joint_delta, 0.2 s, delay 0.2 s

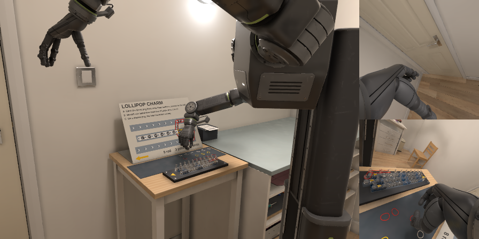R joints -29 51 15 86 96 -72 -93, 276 -439 54, -6 3 -100, 37 93 0, 6, tips 15 26 90, 15 53 92, 6 37 62, -8 34 56, -18 33 50. L joints 123 28 -112 98 83 -67 73, 569 70 461, 0 0 -100, -100 0 0, 81, tips 13 10 103, 18 -89 104, 3 -89 105, -11 -90 102, -24 -88 86. Torso joints 859. Base. Camera 238 682 466, 7 -97 -23, -100 -8 1

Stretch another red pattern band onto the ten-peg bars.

R632541347366550498401501t500499500i500500500m500500500r500500500l500500500 L501501500501500500500500 B500500500
